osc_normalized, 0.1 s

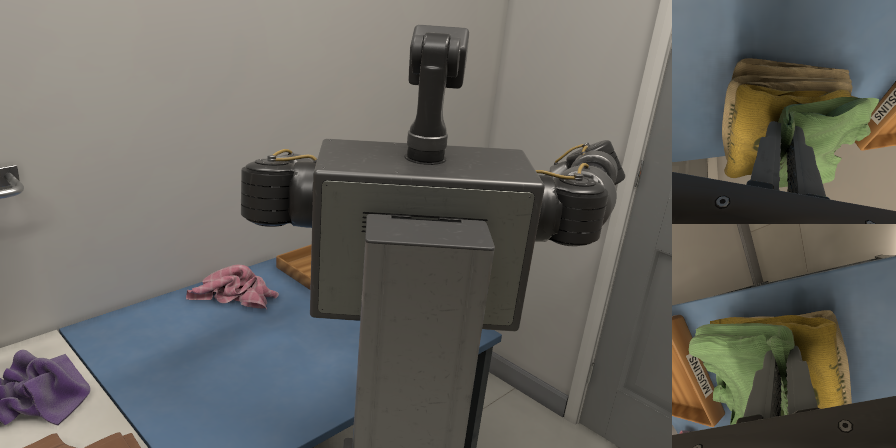R 540 -138 899, 32 26 -91, -66 -64 -40, 7. L 469 -64 899, 49 6 -87, 62 68 40, 8. Base. Camera -991 93 1755, 91 4 -41, 7 -100 4

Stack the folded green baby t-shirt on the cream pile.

[-0.006, -0.004, -0.007, 0.004, -0.006, 0.000, 0.91, -0.006, -0.009, -0.005, 0.005, -0.008, -0.004, 0.86, 0.000, 0.000, 0.000]
